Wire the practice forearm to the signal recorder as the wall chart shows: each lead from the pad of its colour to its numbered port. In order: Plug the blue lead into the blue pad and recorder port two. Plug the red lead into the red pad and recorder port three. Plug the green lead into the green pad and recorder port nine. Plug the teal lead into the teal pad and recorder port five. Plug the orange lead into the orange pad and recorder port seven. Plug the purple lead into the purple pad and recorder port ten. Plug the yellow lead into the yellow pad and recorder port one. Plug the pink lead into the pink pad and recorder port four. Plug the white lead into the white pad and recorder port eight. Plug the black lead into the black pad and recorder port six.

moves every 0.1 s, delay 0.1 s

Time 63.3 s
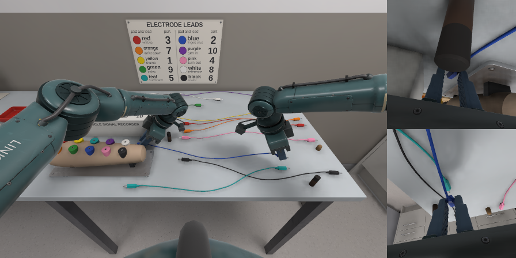C542 R569606338550586495509500600013e598529299 L451619365435576496507501400018e445545314 E500542

hold
hold
hold
hold
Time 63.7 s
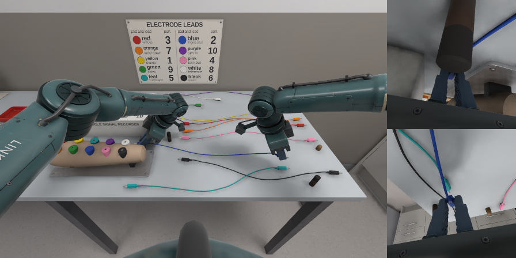C542 R569606338550586495509500600013e598529299 L451619365435576496507501400013e445545314 E500542

hold
R499500501 L500498498
R498500501 L501491497
R496497501500501501500 L502478498500500499500
R495493502500501503500 L503469499501500497500
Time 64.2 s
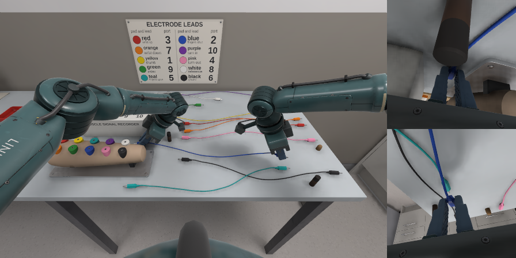C542 R569606338550586495509500600013e598529299 L451618364436576496507500400013e444543314 E500542

R492484506501501506500 L502462497501501493500
R490474510501502509500 L502459495500503488500e470464496
R488464512501503512500 L501457494500504485500e465463491
R487459513502503514500e507485492 L500456494500504483500e461468487
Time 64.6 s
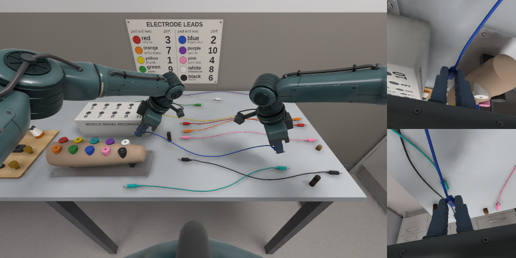C542 R565599340542591495512500599013e599527298 L452602363444583498504501400013e435530313 E500542

R486457514502503515500e506485492 L500455493500504481500e460473485
R486459514502503515500e504488494 L500457493499504481500e464479484
R486463514502503515500e503491495 L500461494499505482500e467485483
R486468514503503515500 L501466494499505482500e470491484
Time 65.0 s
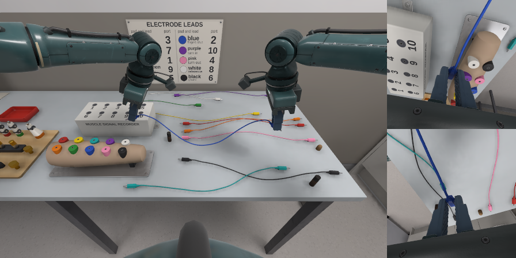C542 R559581346521598496516500599013e601521295 L453582360469595501497501400013e418518307 E500542

R486476514503503514500 L501476493498505481500e472498486
R486484514503504514500 L500484493498505481500
R486490515503504515500 L500490493498505482500
R487491514503503515500 L501492493497505482500
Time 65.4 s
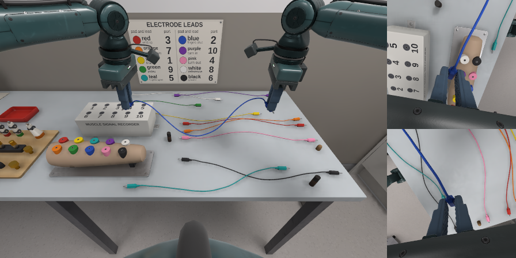C542 R553570352499600500521500598013e602519294 L453571357497600501489501401013e405516300 E500542

R486492514504503514500 L502492493497505481500
R485492514504503514500 L501492493497504481500
R486492514504503515500 L500492493496505482500
R487491514504504515500 L501492493496505482500
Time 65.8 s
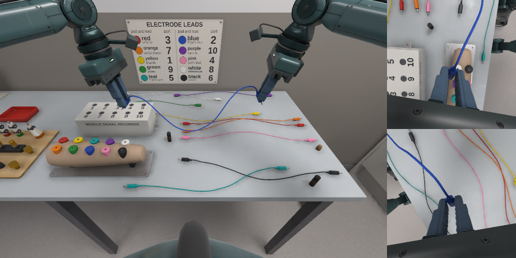C542 R546565359474596507526500597013e604523294 L453566353528596495481500402013e394523295 E500542

R487492514504504515500 L501492493496505482500e489510493
R486491514505503514500 L501492494495505482500e492510495
R486492514505503514500 L501492494495505482500e493511496
R486491514505503514500 L500492493495505482500
